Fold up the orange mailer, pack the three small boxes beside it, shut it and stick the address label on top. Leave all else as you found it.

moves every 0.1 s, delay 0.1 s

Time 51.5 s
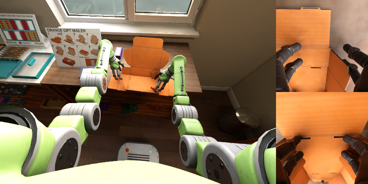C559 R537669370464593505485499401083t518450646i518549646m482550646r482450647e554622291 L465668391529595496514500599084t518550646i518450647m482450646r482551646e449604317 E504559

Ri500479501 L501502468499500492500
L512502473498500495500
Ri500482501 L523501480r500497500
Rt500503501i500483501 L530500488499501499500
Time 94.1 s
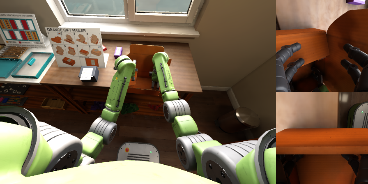C559 R533670370500600500490500400084t518451646i518550647m482550647r482450647e544615294 L492640375506579561509439578084t519550647i518450647m482453647r482550646e463626274 E504559

L514509498m500495500
L505503500500499501500
L501501501
hold
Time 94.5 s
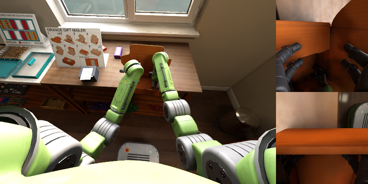C559 R532670370500600500490500400084t518451646i518550646m482550647r482450646e544615294 L497643375502579562509439578084t519550647i518450647m482451647r482550646e465626274 E504559

Ri500492501 L501502501m500496499
L505509500499498503500
L509516499499496505500m500496499
L510521499499496505500
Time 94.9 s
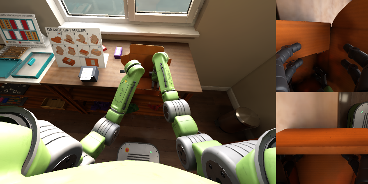C559 R533670370500600500490500400084t518451646i518550646m482550647r482450646e544615295 L498645375498579561509439579083t519550647i518452647m482450646r482550646e467626274 E504559

L507521500500497503500m500500501
L501519501i500497500m500502501
Rm500504500 L495518501502500499500i500496500
L490515501504499496500m500502500
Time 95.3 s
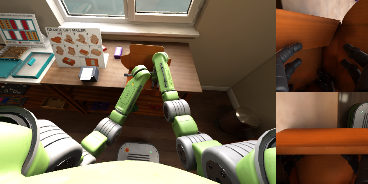C559 R532670370499600500490500400084t518451646i518550646m482550647r482450646e544615295 L499653374493579561509440579081t519550647i518453647m482449647r482550646e466628273 E504559

L488512502506497493500i500495500
L487510502507497493500i500494500
Rm500504500 L488509501507499494500
L489507500508500497500i500495500
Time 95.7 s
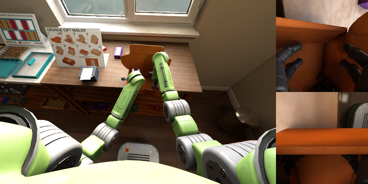C559 R532670370500600500490500400083t518451646i518550646m482550647r482450646e544615295 L494658375498574567500433574083t519550647i518451647m482450647r482550646e461632266 E504559

Rr500495501 L490505499508501500500
L491504499506501501500
L490503499504501501500
Rm500501500 L490503500503501501500
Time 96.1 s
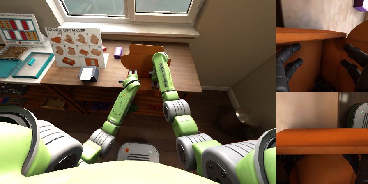C559 R532670370499600500491500400083t518451646i518550646m482553647r482450647e543615295 L491658375500568573499427568085t519550647i518449647m482450647r482550646e458634262 E504559

L488504500
Rm500499500 L487504501i500498499
Rm500497500 L487504501500501504500
Ri500492502 L488503501500502504500i500499500
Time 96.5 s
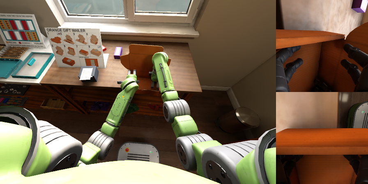C559 R531670370499600500491500400083t518451646i518550646m482553647r482450647e543615295 L489658375501567574498426567085t519550647i518449646m482450647r482550646e457635261 E504559

Rt500499500m500497500 L489503501499502504500
Rm500497500r500495500 L490502501
Rm500499500
hold
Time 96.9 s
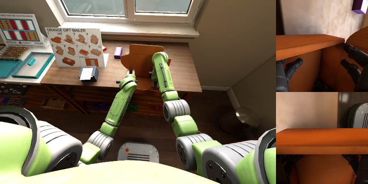C559 R532670370500600500491500400084t518450646i518550647m482550646r482450647e543615295 L488658375501568574499426568084t519550647i518450647m482450647r482550646e457634261 E504559

hold
Rr500496500 L495501502493501503500
L495499504486501504500
Ri500493501 L495497505484500504500
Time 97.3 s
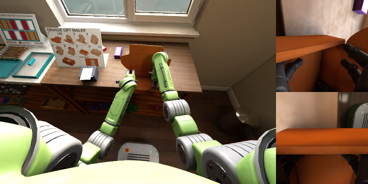C559 R532670370500600500491500400084t518450646i518550647m482550646r482449646e543615295 L487659375500572569500431572084t519550647i518450647m482450647r482550646e459633265 E504559

L495496504485500504500i500500499
L495498502489501503500
L496501500i500502499
L496504500i500503500
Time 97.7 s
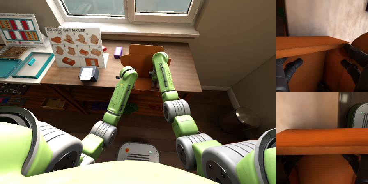C559 R532670370500600500491500400085t518450646i518550646m482550646r482450646e543615294 L487659376499583556500444583087t519551647i518447646m482450647r482550646e461629272 E504559

L496507500i500503500
Rr500497501 L496509500t500498500
L496511500i500502500
L496512501t499495500
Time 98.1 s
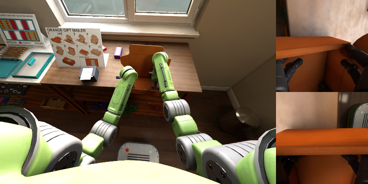C559 R532670370500600500491500400084t518450646i518549646m482549646r482449646e543615295 L487660376498583556500444583087t519554646i518450646m482450647r482550646e461630273 E504559

L496513502
Rr500499501 L496515502t499492501
Rm500502501 L496516502t500491501i500499501
Ri500495502r500500501 L496517502t500489501
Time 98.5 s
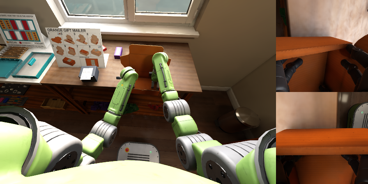C558 R532670370500600500491500400083t518450646i518548646m482549646r482448647e543615296 L487661377498582557500443582088t518556646i518452646m482450647r482550646e461630273 E504559

Rr500501500 L496519502t500488501i500498501
Rm500502500 L496520502t500487502
Ri500496501r500502500 L495521502t500485502i500497501
Ri500497501 L495521502t500483502
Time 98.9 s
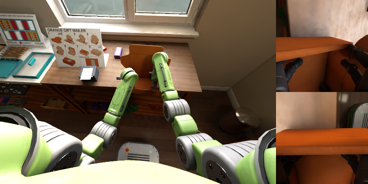C558 R532670371500600500490500400082t518450646i518548647m482549647r482447647e543615296 L487661377497581559501441581089t518557645i518452646m482450647r482550646e461631272 E504559

Rm500503500r500503501 Lt500481502i500496501
Ri500498501r500504501 Lt500480502
Ri500499501 Lt500479502i500495501
Rr500505500 Lt500478502
Ri500499501 Lt500477502
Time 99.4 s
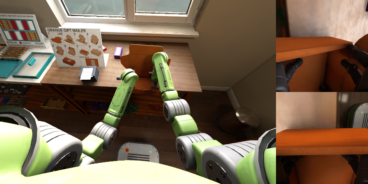C558 R532670371500600500490500400083t518450646i518548647m482550647r482448646e543615296 L487661377497580560501440580089t518555646i518450647m482450647r482550646e461631272 E504559

Ri500499501r500505500 Lt500476501
Ri500500501 Lt500475501
Rm500501500r500505501 Lt500475500i500497500
L493518501t501474500
Ri500500501r500505501 L491515501t501474500
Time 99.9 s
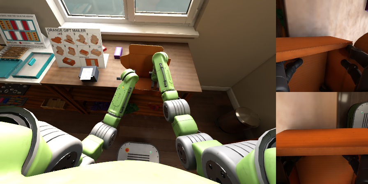C558 R532670371499600500490500400083t518450646i518549646m482551647r482449646e543615296 L487661377497580560503440580089t517554646i518449647m482450647r482550646e461631271 E504559

L490513502t502473500
Rr500505501 L489511501t502473499i500500499
Rm500499500 L488509500
Ri500499502 L487508500t502475498i500503499
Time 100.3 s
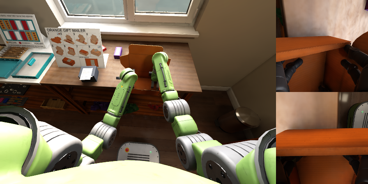C559 R531670370499600500490500400085t518450646i518550646m482552646r482451647e543615295 L486660377499580559503441580088t517549647i518445647m482450647r482550646e460630271 E504559

Ri500499502m500498500 Li500504500
Rm500497500 Lt503478498i500506500
L489512499i500508500
L489515499t503479498i500509500
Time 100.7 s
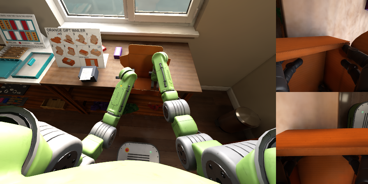C559 R531670370499600500490500400085t518450646i518551646m482550646r482451647e542615295 L486660377499581559503441581087t517548647i518445646m482450647r482550646e460630271 E504559

Rr500503500 L489517499i500509500
L489519499t503480498i500510500
L489521499i500510500
Rt500501500 L489522500i500510501
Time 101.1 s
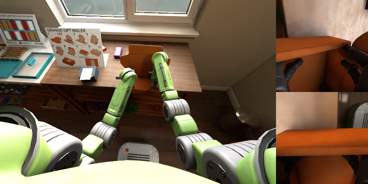C559 R531670371500600500490500400084t518450646i518550647m482550646r482450646e542614296 L487661377499580560504441580087t518550646i518448646m482450647r482550646e460631271 E504559

Rr500503501 L489523500t503478499i500510501
L489523501t503477499
Rt500501501
L489522501t503475500
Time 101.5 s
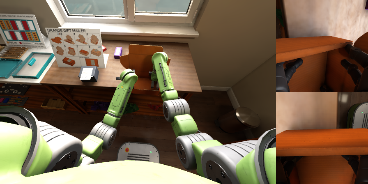C558 R531670371500600500490500400083t518450647i518549647m482550646r482450647e542614296 L487662377498580560504440580085t519552646i518451646m482450647r482550646e460631271 E504559

hold
Lt502474499
Lt502473499i500505501
Ri500501501 Lt502472499i500504501
Rt500500499
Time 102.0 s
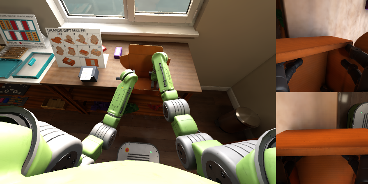C558 R531670371500600500490500400083t518450647i518549647m482550646r482450647e542614296 L487662377498580560504440580085t519553646i518452647m482450647r482550646e460631271 E504559

Lt502471499i500503501
R502512498 L489520502
R499504497 L491515501495497498500t502471499
R496496497i500502500 L493509500499496498500t502471499i500503500
R495486497502500500500 L496502498501496497500
R494479495505500500500i500503499 L499497495502497496500t501475498
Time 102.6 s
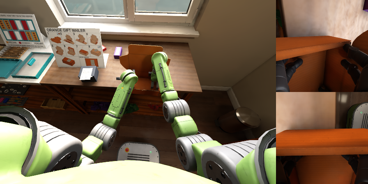C559 R531668368500600499490499400083t518450646i518549647m482550646r482451647e542614292 L487660376497577563503437578077t520546647i518453647m482450647r482550646e459631267 E504559

R495475493510500499500r500499499 L504492492505498496500t500479497i500499500
R497473492513500499500r500498499 L508488490506499496500t500485497i500498500
R498473492514500499500i500499499 L509483493499501498500t500497499i500497500
R498474494515500499500i500499500r500498500 L506479496489503500500t498518502
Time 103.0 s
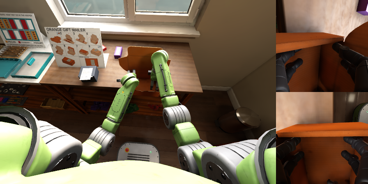C559 R530657366501599515490515402085t518450646i518551647m482550646r482451646e543617282 L490656373499573568499432573056t521525645i518453647m482450647r482550646e460632264 E504559

R497476494515500498500 L504478498484505500500t498523502i500498500
R497477491513500498500 L503479497483506500500t498519501
R496481481511500499500 L502480490484506501500
R496488471508500499500 L501482480485505501500t500504499
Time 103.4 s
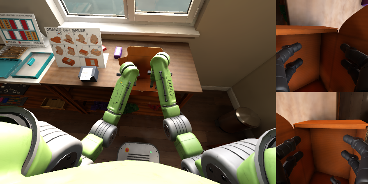C559 R528647363504593535491536407084t518450646i518550647m482550646r482450647e543622271 L491648371503586551505449586081t519548647i518451647m482450647r482550646e463623274 E504559

R497501469502500500500 L499490466490503501500
R497514474497500500500 L496500459495502501500
R498525486494500500500 L497516469495501501500
R499531498493500501500 L498530485492500500500
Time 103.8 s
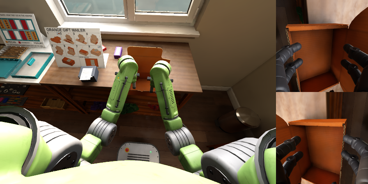C559 R527649352504593538491538408084t518450646i518550647m482550646r482450647e544625263 L491645358504591540509460591084t519550646i518451647m482450647r482550646e461622269 E504559

R500530505493500501500 L499537498491500501500
R501526507494500501500 L500535504492500501500
R501517509496500500500 L501524509495500500500
R502508511498499500500 L502512513497500500500
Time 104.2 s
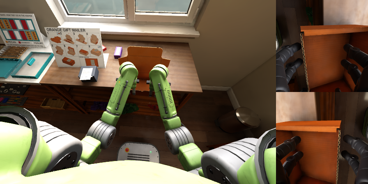C559 R527661354503596528490528405084t518450646i518550647m482550646r482450647e544626266 L491660357503596529510471595084t519550646i518450647m482450647r482550646e462624271 E504559

R502503517 L502504518499499500500
R502501525 L502501523
R502500529500499500500 L502500528501499500500
R502499531501498500500 L502500530500498500500
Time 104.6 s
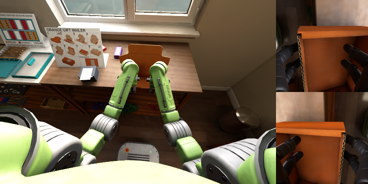C559 R528662363502596527491527404084t518450646i518550647m482550646r482450647e543623276 L492662366503596527509473596084t519550646i518450647m482450647r482550646e464621281 E504559

R503499531501498500500 L502499529
R503499530 L502498528501499500500
R502498528501499500500 L502498526
R502498526501499500500 L502498524501498500500
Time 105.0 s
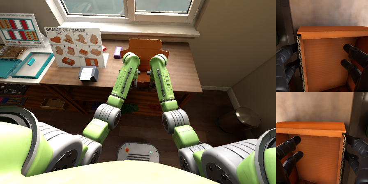C559 R529663376502596526494527404084t518450646i518550647m482550646r482450647e542618287 L492662379502596526507474596084t519550646i518450647m482450647r482550646e467617291 E504559

R502499516501499500500 L501499514
hold
L500499498
hold
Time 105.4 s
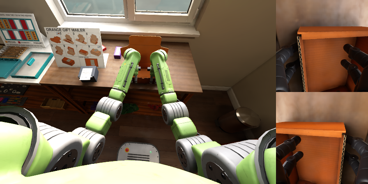C559 R530663382502596527495527404084t518450646i518550647m482550646r482450647e542617290 L493662384501596527505473596084t519550646i518450647m482450647r482550646e468615294 E504559

hold
hold
R500499499
R500499498 L499500499
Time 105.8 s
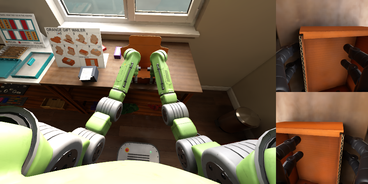C559 R529662382502596527495527404084t518450646i518550647m482550646r482450647e542617290 L493662384501596527505473596084t519550646i518450647m482450647r482550646e468615295 E504559

hold
hold
hold
hold
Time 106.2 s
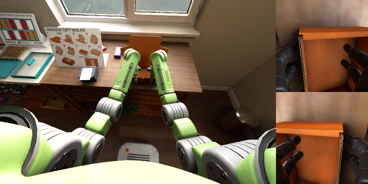C559 R529662382502596527495527404084t518450646i518550647m482550646r482450647e542617290 L492662384501596527505473596084t519550646i518450647m482450647r482550646e468615295 E504559

R499493491501500500500 L500494491502500500500
R499485485503500500500 L499486485503500500500
R499473484506500500500 L499473485506500499500
R500463488509501500500t500502500i500498500m500498500r500502500 L499462489508500499500t500498500i500502499m500502500r500498500
